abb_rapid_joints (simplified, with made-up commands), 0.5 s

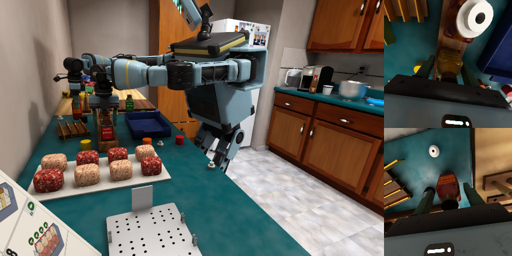R joints 102 43 -81 62 81 -89 33, 613 -390 80, 0 -3 -100, -25 -97 3, 72. L joints 106 -1 -89 53 85 -87 129, 584 -17 78, 0 -1 -100, -97 26 0, 62. Torso joints 450. Base. Camera 852 867 378, -61 -72 -32, -78 62 7
T_ROB_R: MoveAbsJ [101.8,42.5,-80.7,61.7,81.0,-89.5,33.2], v10, fine, tool0;
T_ROB_R: g_MoveTo 72.1;
T_ROB_L: MoveAbsJ [105.5,-1.2,-89.0,52.7,85.0,-87.1,128.9], v10, fine, tool0;
T_ROB_L: g_MoveTo 62.4;
Set_torso [449.9];
Set_base [0.0,0.0,0.0];

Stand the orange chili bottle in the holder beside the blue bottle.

T_ROB_R: MoveAbsJ [101.2,42.3,-80.5,61.3,80.9,-89.0,33.9], v10, fine, tool0;
T_ROB_R: g_MoveTo 39.1;
